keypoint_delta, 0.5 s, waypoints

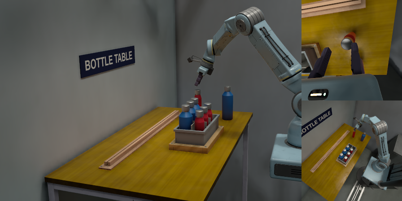R 238 323 1862, -40 91 13, 31 0 95, 47. Base. Camera 515, -1 22 98, 100 4 0

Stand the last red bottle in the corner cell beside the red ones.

R500505507500501502501501501 B500500500
